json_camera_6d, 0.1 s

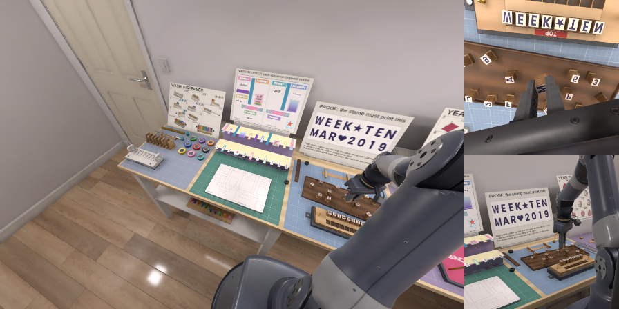R 505 186 659, 0 69 73, -100 1 -1, 14. Base. Camera 686, 0 -69 -72
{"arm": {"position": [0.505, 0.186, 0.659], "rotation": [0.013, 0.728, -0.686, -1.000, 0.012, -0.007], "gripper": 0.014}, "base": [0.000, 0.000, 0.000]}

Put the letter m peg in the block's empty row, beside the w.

{"arm": {"position": [0.507, 0.217, 0.631], "rotation": [0.405, 0.663, -0.630, -0.915, 0.294, -0.278], "gripper": 0.000}, "base": [0.000, 0.000, 0.000]}
